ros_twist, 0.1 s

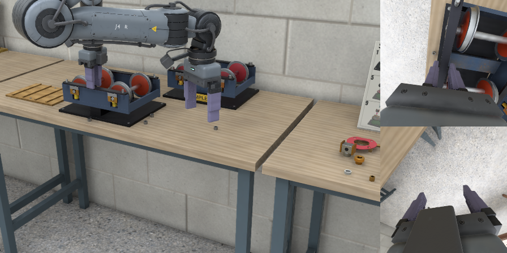R 160 -247 210, 0 0 -100, 0 -100 0, 94. L 98 347 126, -4 4 -100, 86 51 -1, 26. Base. Camera -439 -1191 638, 47 79 -39, 86 -52 0

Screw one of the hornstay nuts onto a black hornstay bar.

right_twist: {linear: {x: 0.000, y: 0.000, z: 0.000}, angular: {x: 0.00, y: 0.00, z: 0.00}}
right_gripper: {position: 0.094}
left_twist: {linear: {x: 0.078, y: -0.085, z: 0.109}, angular: {x: 0.00, y: -0.01, z: 0.44}}
left_gripper: {position: 0.026}
cmd_vel: {linear: {x: 0.000, y: 0.000}, angular: {z: 0.00}}
